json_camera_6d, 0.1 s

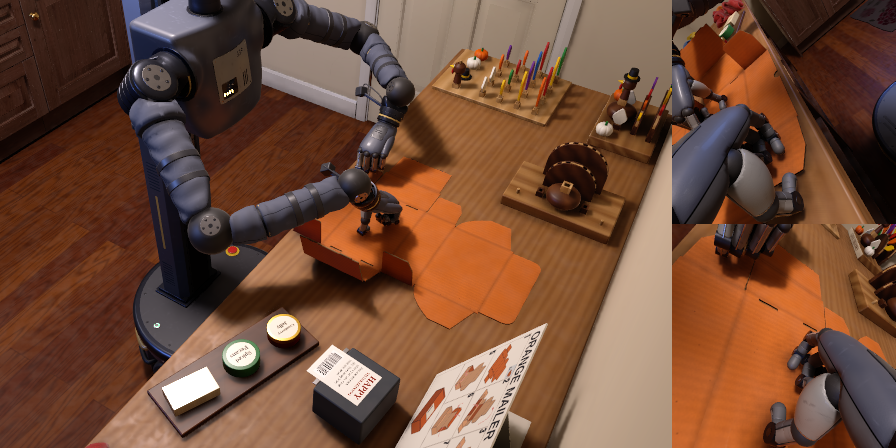R 94 7 1641, -4 73 68, 72 -45 53, 26, tips 16 18 107, 16 74 107, 6 44 74, -10 40 66, -22 39 60. L 79 -135 1784, -9 77 63, 51 -51 70, 14, tips 17 -23 108, 18 -60 106, 6 -44 72, -10 -40 64, -21 -39 58. Base. Camera 1118, 6 -73 -68
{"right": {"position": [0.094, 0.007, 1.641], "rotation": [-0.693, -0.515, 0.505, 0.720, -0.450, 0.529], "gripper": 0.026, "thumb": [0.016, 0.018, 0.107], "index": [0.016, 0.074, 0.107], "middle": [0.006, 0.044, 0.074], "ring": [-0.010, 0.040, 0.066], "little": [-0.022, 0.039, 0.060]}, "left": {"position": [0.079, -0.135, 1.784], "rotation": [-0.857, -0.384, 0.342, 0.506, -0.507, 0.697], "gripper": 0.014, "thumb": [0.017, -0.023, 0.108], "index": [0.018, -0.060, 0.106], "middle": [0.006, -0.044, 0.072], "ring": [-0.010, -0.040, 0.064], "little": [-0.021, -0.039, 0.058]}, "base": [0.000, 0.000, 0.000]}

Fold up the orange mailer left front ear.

{"right": {"position": [0.092, 0.020, 1.652], "rotation": [-0.693, -0.523, 0.496, 0.718, -0.444, 0.535], "gripper": 0.028, "thumb": [0.017, 0.017, 0.107], "index": [0.015, 0.078, 0.110], "middle": [0.006, 0.044, 0.074], "ring": [-0.010, 0.041, 0.066], "little": [-0.021, 0.039, 0.060]}, "left": {"position": [0.076, -0.141, 1.767], "rotation": [-0.857, -0.387, 0.341, 0.505, -0.498, 0.705], "gripper": 0.001, "thumb": [0.017, -0.029, 0.106], "index": [0.018, -0.066, 0.108], "middle": [0.006, -0.043, 0.074], "ring": [-0.010, -0.040, 0.066], "little": [-0.021, -0.039, 0.059]}, "base": [0.000, 0.000, 0.000]}
